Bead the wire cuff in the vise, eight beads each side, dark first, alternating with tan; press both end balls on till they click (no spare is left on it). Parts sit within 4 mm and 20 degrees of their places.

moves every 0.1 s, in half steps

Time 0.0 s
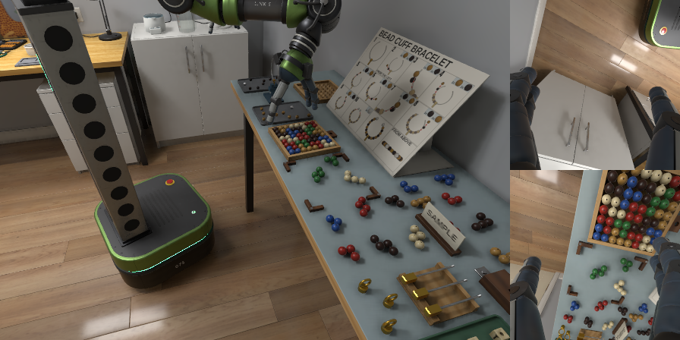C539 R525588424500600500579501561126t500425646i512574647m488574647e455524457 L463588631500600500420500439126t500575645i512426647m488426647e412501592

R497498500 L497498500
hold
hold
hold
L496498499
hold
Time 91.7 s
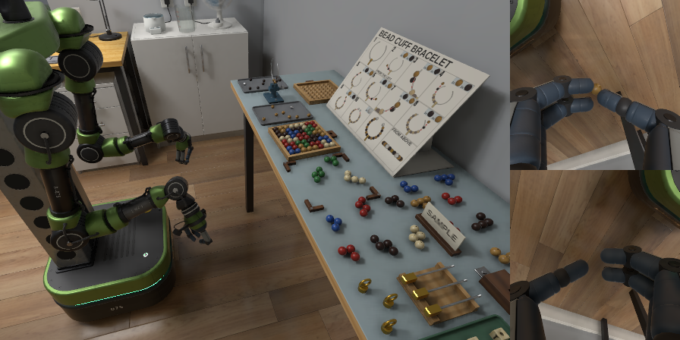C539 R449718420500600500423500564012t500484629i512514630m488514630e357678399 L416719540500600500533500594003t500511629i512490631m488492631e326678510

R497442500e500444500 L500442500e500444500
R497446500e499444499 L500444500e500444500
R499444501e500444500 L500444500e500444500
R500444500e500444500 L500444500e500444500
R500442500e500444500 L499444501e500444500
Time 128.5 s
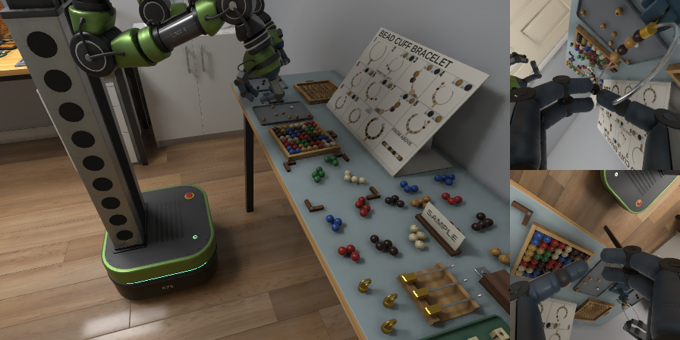C539 R502584429493597525414481547012t500484629i512514630m488514630e409553431 L521589509517550415572553545002t500510629i512489632m488492630e413552539

Lt500503500i500498500m500497500
Lt500504500i500496500m500496500
Lt500504500i500496500m500496500
Li500498499m500496500
hold
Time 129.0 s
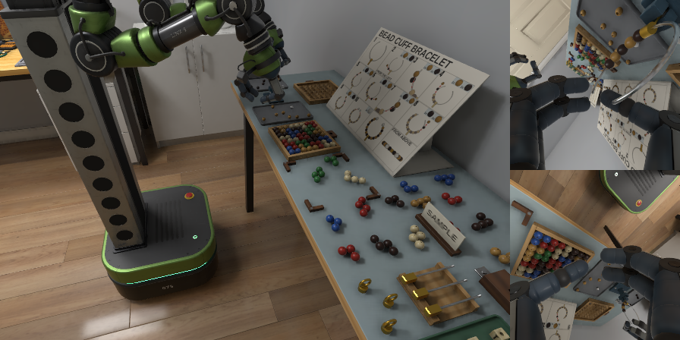C539 R502584429493597525414481547012t500484629i512514630m488514630e409553431 L521589509517550415572553545011t500515629i512485631m488487630e413552539

L496498501m500498501
L496494507
L493488513
L493478521503502500500
L493470527507502501500
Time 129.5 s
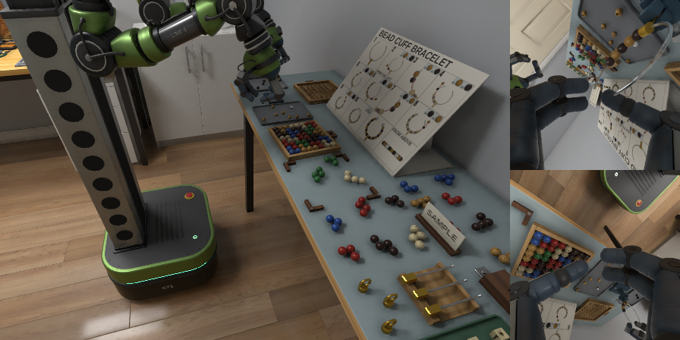C539 R502584429493597525414481547012t500484629i512514630m488514630e409553431 L521587511517550415572553546012t500515629i512485631m488486631e413552539

L499464518517506500500
L506466506528508500500
L510468490538514501500
L511474480545516503500
L510484467548518503500
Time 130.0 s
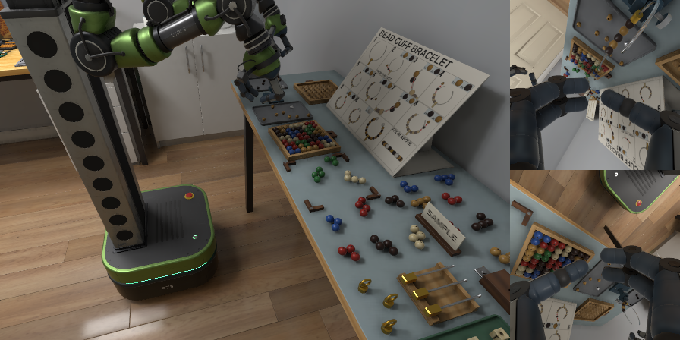C539 R502584429493597525414481547012t500484629i512514630m488514630e409553431 L522581511510568427575543551012t500515629i512485631m488486631e417551538

L504498456548518503500
L497518441549518501500
L490536428549516501500
L486552426549516501500
L483564435549516501500
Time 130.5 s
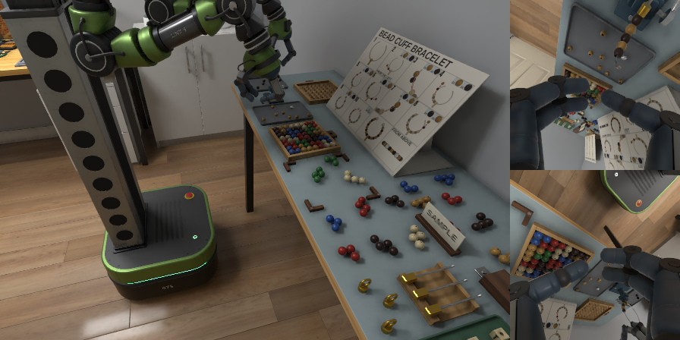C539 R502584429493597525414481547012t500484629i512514630m488514630e409553431 L521588499502589454581526553012t500515629i512485631m488486631e422549532

L486576452549518501500
L486584466548518503500
L487588479545518503500
L489586486540516503500
L490580493534514503500
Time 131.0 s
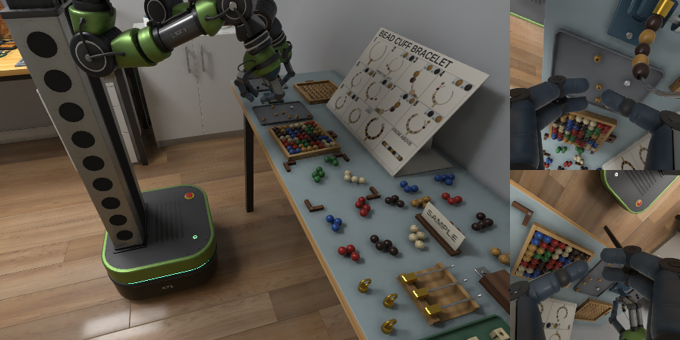C539 R502584429493597525414481547012t500484629i512514630m488514630e409553431 L519605494496599484587511549012t500515629i512485631m488486631e425548525

L493572496531512503500
L493560499525510503500
L496548499521508501500
L494536500514506500500
L496526501508504500500
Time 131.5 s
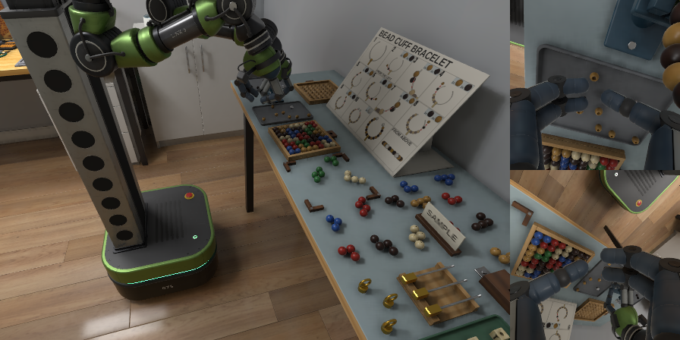C539 R502584429493597525414481547012t500484629i512514630m488514630e409553431 L518616494494600501589505545012t500515629i512485631m488486631e428546521

L496514501
hold
hold
hold
L496504501
L496508501
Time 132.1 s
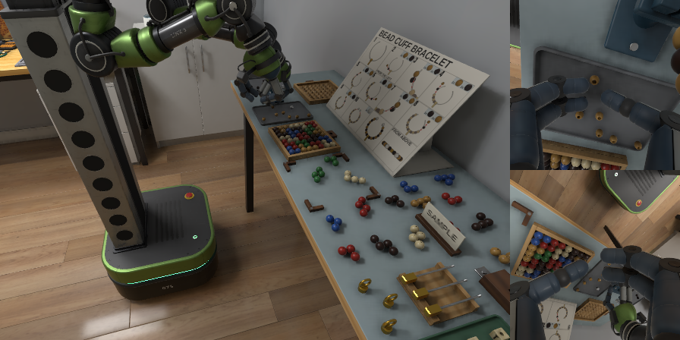C539 R502584429493597525414481547012t500484629i512514630m488514630e409553431 L518618494494600502590505544012t500515629i512485631m488486631e428546521

L493516501
L493520501
L493520501
L496518501
L499512501
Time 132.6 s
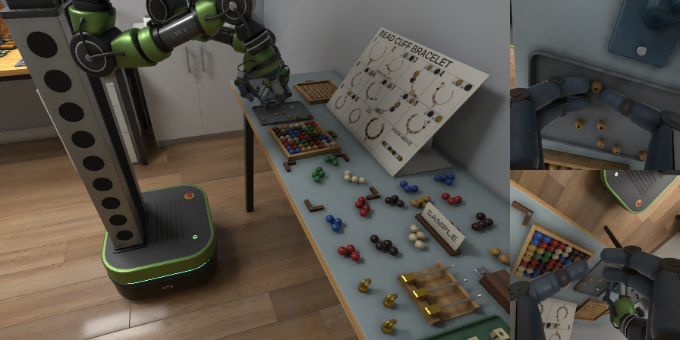C539 R502584429493597525414481547012t500484629i512514630m488514630e409553431 L517622494493600502590505544012t500515629i512485631m488486631e428546521

L499508501
hold
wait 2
Lt500495500i500505500m500505500
hold
Li500505500m500505500
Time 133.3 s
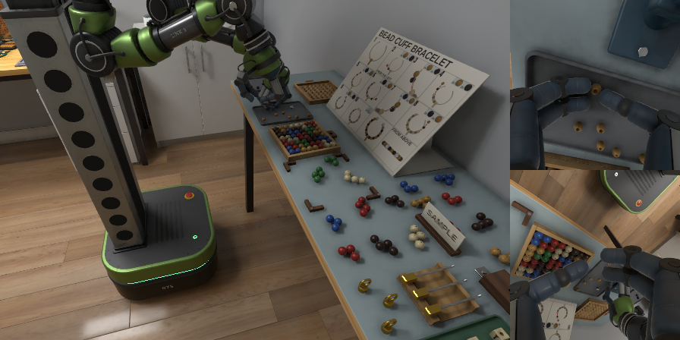C539 R502584429493597525414481547012t500484629i512514630m488514630e409553431 L517623494494600502590505544006t500512629i512488631m488489631e429546520

Lt500495500i500505500m500505500
Lt500501500i500500499m500505500
Lt500500499i500501499m500500499
Lt500500499
hold
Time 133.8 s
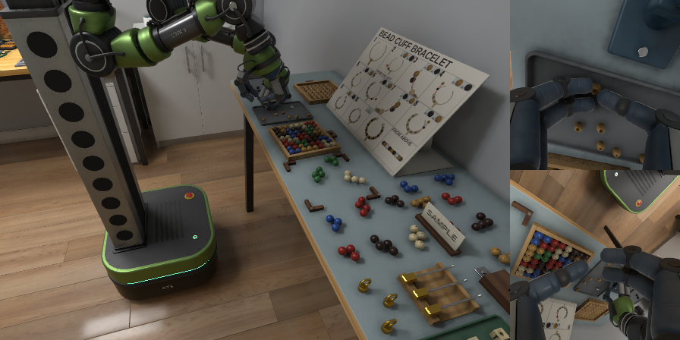C539 R502584429493597525414481547012t500484629i512514630m488514630e409553431 L517623494493600502590505544003t500511629i512489631m488493630e429546521

Lm500499500
hold
L499496501
L499488501
L499472501
L499452499494498500500
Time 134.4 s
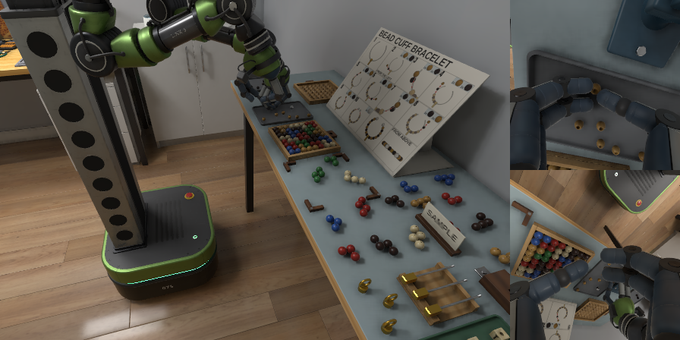C539 R502584429493597525414481547012t500484629i512514630m488514630e409553431 L517621494494600502590505544003t500511629i512489631m488492630e428546521

L501432499486494500500
L503414497475488500500
L504400501466486500500
L503392506460482500500
L504390518455482500500
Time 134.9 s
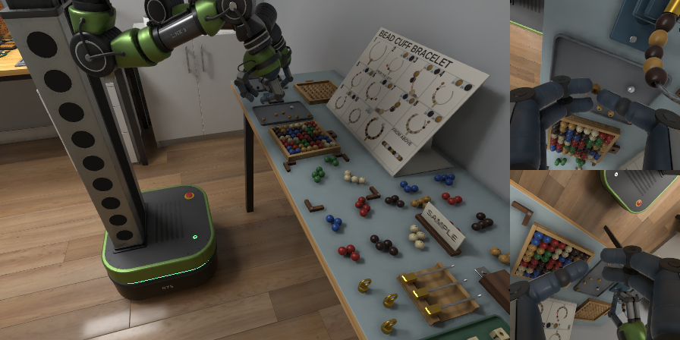C539 R502584429493597525414481547012t500484629i512514630m488514630e409553431 L518605493494599485586512549003t500511629i512489631m488492630e425548524

L501396533452480500500
L499402549452480500500
L492406565452480500500
L490420572452482500500
L492444571452482500500
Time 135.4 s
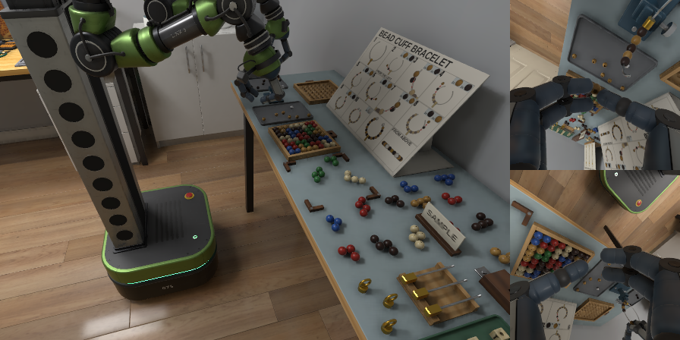C539 R502584429493597525414481547012t500484629i512514630m488514630e409553431 L518585502499588453579530554003t500511629i512489631m488492630e421550532

L497470562453484501500
L500492554456484501500
L503504542460486500500
L503510534466488500500
L503512525472490500500
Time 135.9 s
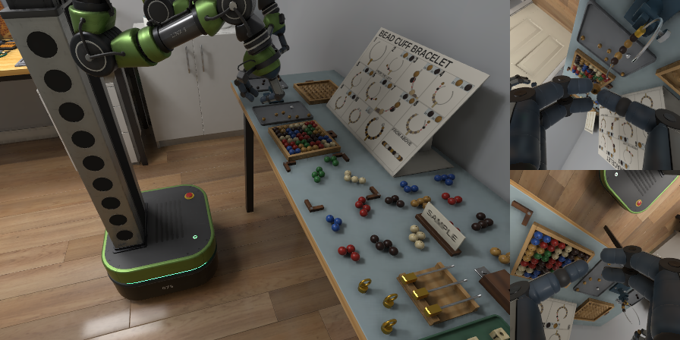C539 R502584429493597525414481547012t500484629i512514630m488514630e409553431 L518582512505570429573546551003t500511629i512489631m488492630e418551538

L503512520476492501500
L503512514482494501500
L501510507489496500500
L500506503493498499500
hold
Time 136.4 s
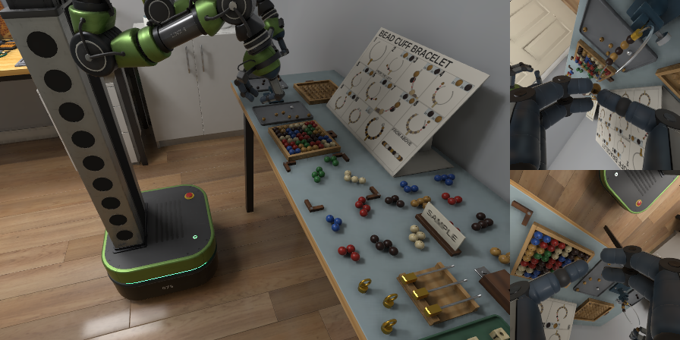C539 R502584429493597525414481547012t500484629i512514630m488514630e409553431 L519584515508561421571552547003t500511629i512489631m488492630e417551539

hold
hold
hold
L500502497
L500504494
L501504490
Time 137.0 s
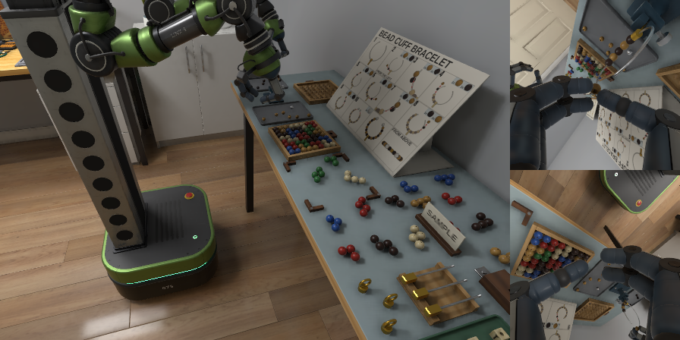C539 R502584429493597525414481547012t500484629i512514630m488514630e409553431 L519585514508560421571552547003t500511629i512489631m488492630e417551539

L501506490
L501506490
L501506490
L501506490
L501506490
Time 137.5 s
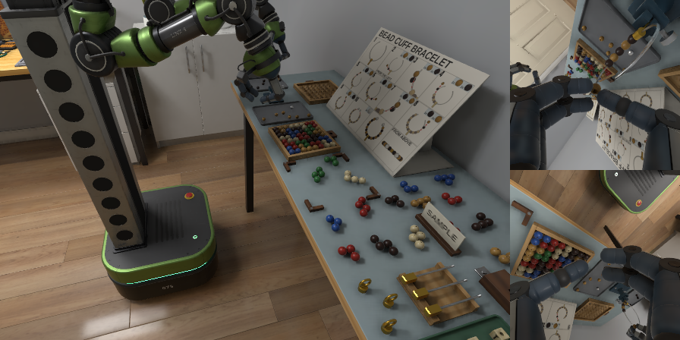C539 R502584429493597525414481547012t500484629i512514630m488514630e409553431 L520586512508560421571552547003t500511629i512489631m488492630e417551539

L501506490
L499506490
L499506490
L499506490
L501506490
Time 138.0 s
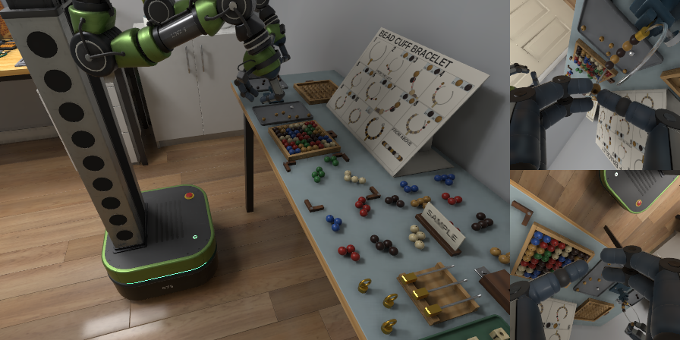C539 R502584429493597525414481547012t500484629i512514630m488514630e409553431 L520588510508560421571552547003t500511629i512489631m488492630e417551538

L501506490
L501506493
L500506494
L499504496
hold
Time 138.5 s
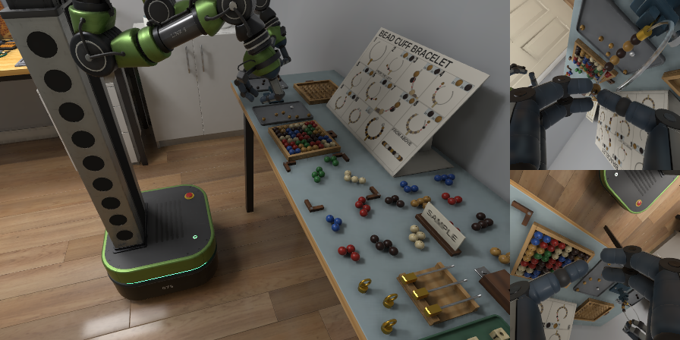C539 R502584429493597525414481547012t500484629i512514630m488514630e409553431 L521589509508560421571552547003t500511629i512489631m488492630e418551538

hold
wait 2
Li500501500
Lt500501500i500499500m500499500
Lt500503500i500498500m500497500
Lt500504500i500496500m500496500
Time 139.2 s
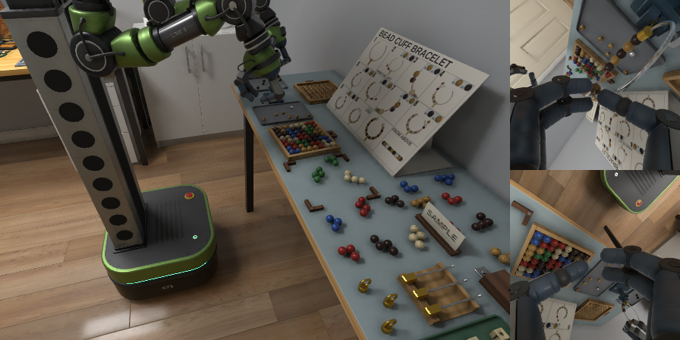C539 R502584429493597525414481547012t500484629i512514630m488514630e409553431 L521589509508560421571552547005t500512629i512488631m488491630e418551538

Li500497500m500496500
Lm500497500
hold
L499498501t500501500
L497494506
L496488513
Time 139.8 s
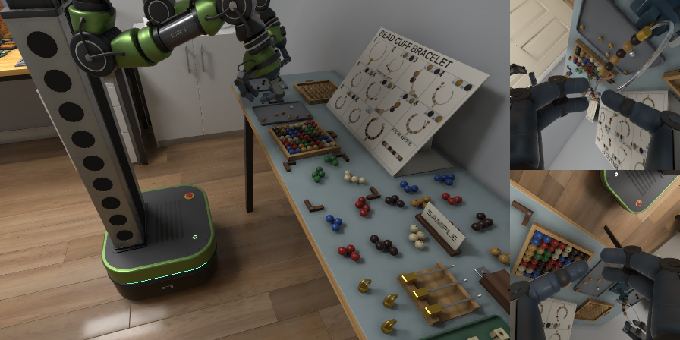C539 R502584429493597525414481547012t500484629i512514630m488514630e409553431 L521589509508560421571552547012t500515629i512486631m488487630e418551538

L492480523501498501500
L489474534503494503500
L492472540506486506500
L496474544511478508500
L500478545514468511500
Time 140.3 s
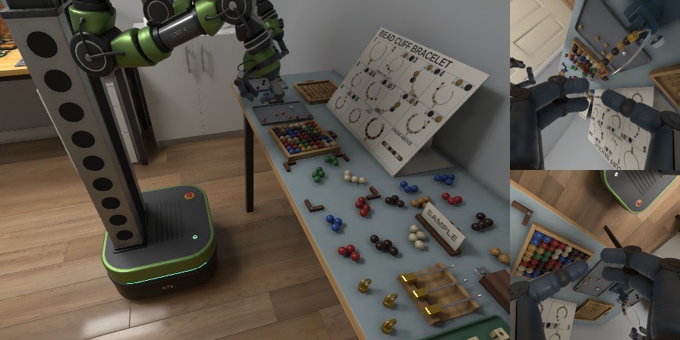C539 R502584429493597525414481547012t500484629i512514630m488514630e409553431 L520584516513564424565553555012t500515629i512486631m488487630e417551539

L501482547516462513500
L501486547516458513500
L503490545516456513500
L503496545516454513500
L504502547516454513500
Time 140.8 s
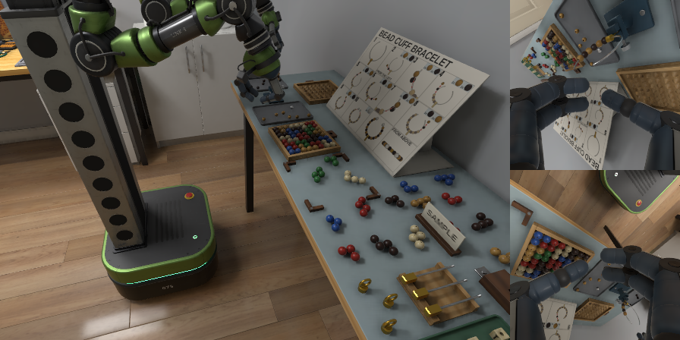C539 R502584429493597525414481547012t500484629i512514630m488514630e409553431 L521582526527573437540551576012t500515629i512486631m488487630e415551539

L504510547516454513500
L506518548516454513500
L506526545516456513500
L506534545517456514500
L506540545518456513500
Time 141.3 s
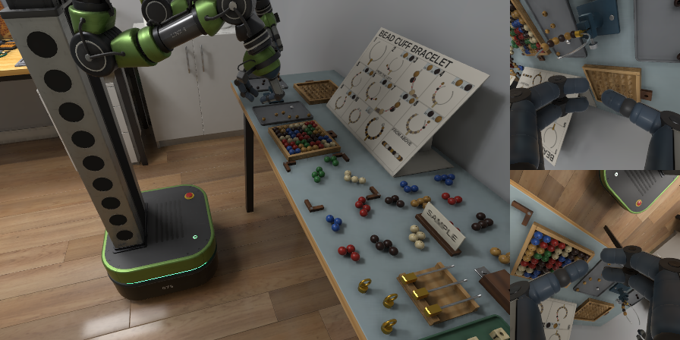C539 R502584429493597525414481547012t500484629i512514630m488514630e409553431 L523587536537582456509544589012t500515629i512485631m488487630e416551538

L507544547518456513500
L507548547518456513500
L507548547518454513500
L507548544520454511500
L507550544518454510500
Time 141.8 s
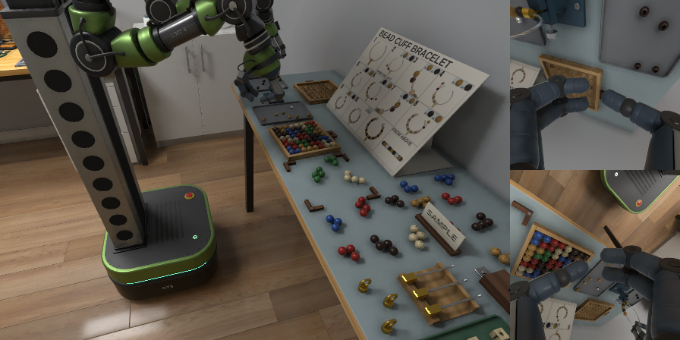C539 R502584429493597525414481547012t500484629i512514630m488514630e409553431 L525597546540589479477532592012t500515629i512485631m488486630e420550538

L508554542517456511500
L507556541516456513500
L508556537514460511500
L507554533516464510500
L506550528513468507500
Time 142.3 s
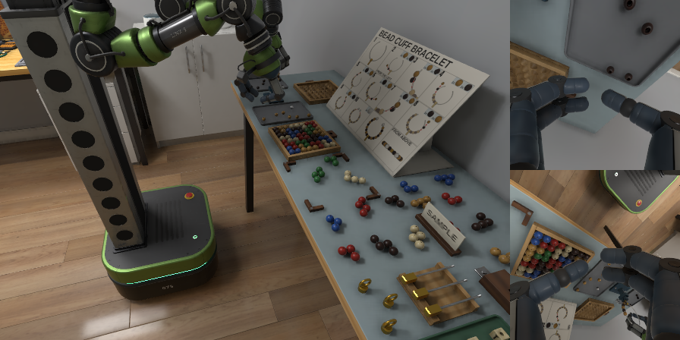C539 R502584429493597525414481547012t500484629i512514630m488514630e409553431 L527609554536593500449519584012t500515629i512485631m488487630e428547537

L503546523510472507500
L501538518508476506500
L503532514507482504500
L500526511506488503500
L500518508504492501500
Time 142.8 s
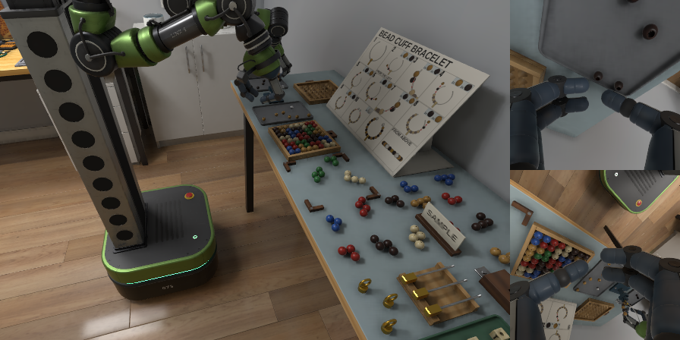C539 R502584429493597525414481547012t500484629i512514630m488514630e409553431 L528617557532594510437513577012t500515629i512485631m488487630e436544537

L499510504
hold
hold
hold
L500504500
L500508500
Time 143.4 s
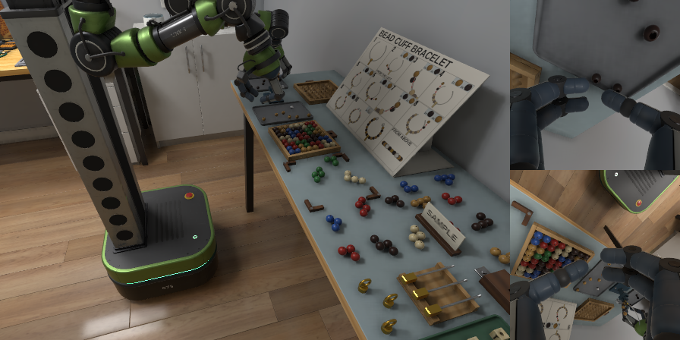C539 R502584429493597525414481547012t500484629i512514630m488514630e409553431 L528618558532594511436512576012t500515629i512485631m488487630e437544537

L501514499
L501518499
L501518499
L499518499
L497512500
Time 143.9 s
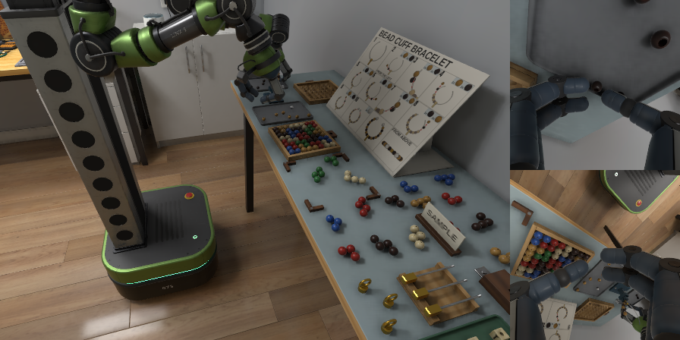C539 R502584429493597525414481547012t500484629i512514630m488514630e409553431 L528622558532594511436512576012t500515629i512485631m488487630e439543537

L497508500
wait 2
Lm500499501
Lt500500501
hold
Li500500499
Lt500496501i500505500m500504500
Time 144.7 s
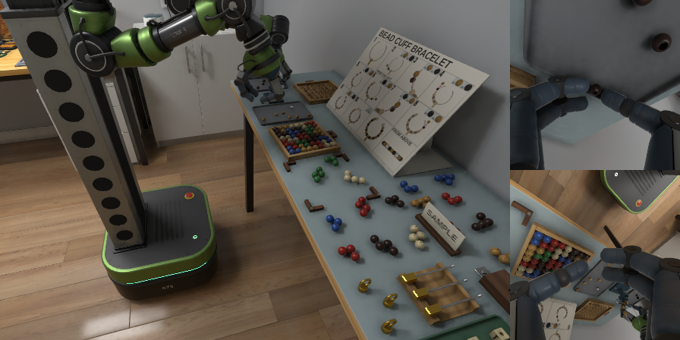C539 R502584429493597525414481547012t500484629i512514630m488514630e409553431 L528622558532594511436512576012t500515629i512486631m488486631e439543537

Lt500495500m500505500
Lt500495500i500505500m500505500
Lt500495500i500505500m500505500
Lt500501500i500501500m500505500
Lt500499499i500501499m500501499
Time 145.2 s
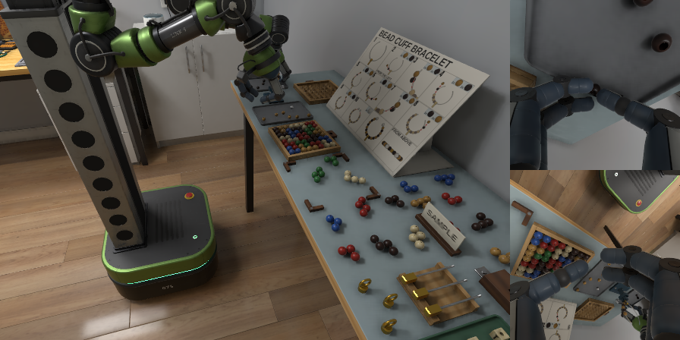C539 R502584429493597525414481547012t500484629i512514630m488514630e409553431 L528622557532594511436513576003t500511630i512489631m488493631e439543537

hold
hold
hold
hold
hold
L499492501
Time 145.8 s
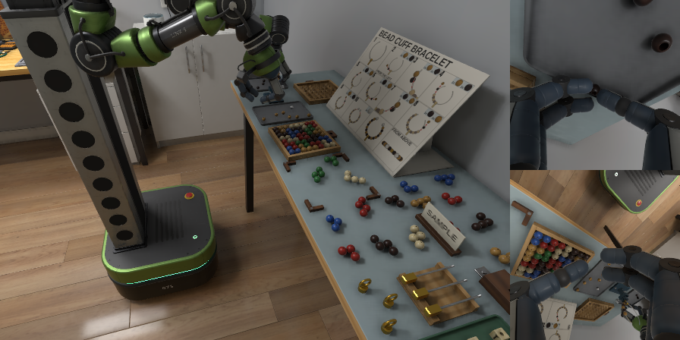C539 R502584429493597525414481547012t500484629i512514630m488514630e409553431 L528622558532594511436512576003t500510629i512489631m488492630e439543537

L499484501
L499470499499504499500
L497458494496508496500
L494454486492516492500
L492450480487524487500
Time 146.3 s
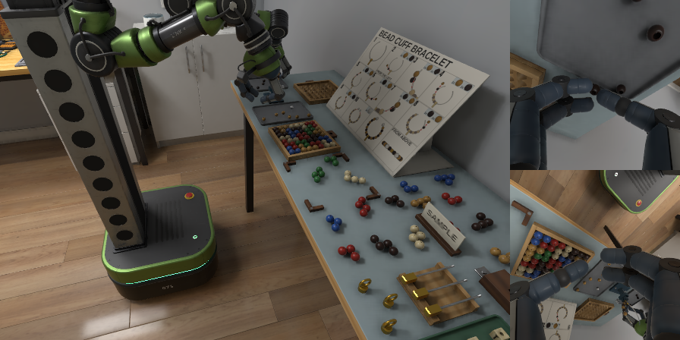C539 R502584429493597525414481547012t500484629i512514630m488514630e409553431 L528617557534594508439515578003t500510629i512489631m488492630e435544537

L492448475484530482500
L492446472482536479500
L492446469480538475500
L490446467480540475500
L490448465482540473500
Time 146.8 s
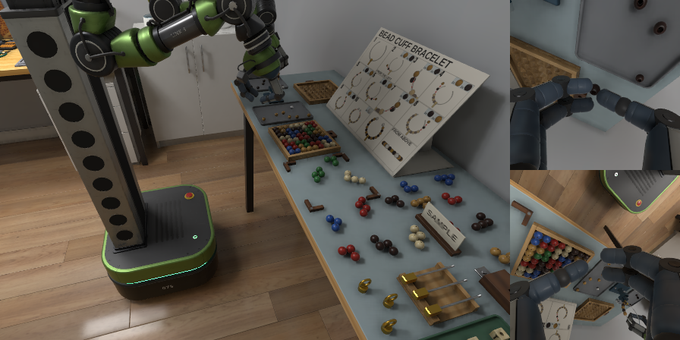C539 R502584429493597525414481547012t500484629i512514630m488514630e409553431 L527606550546588487463532587003t500510629i512489631m488492630e422550538

L490448465482540473500
L492450463482540473500
L492450463480540475500
L492450460482540476500
L493450459482540476500
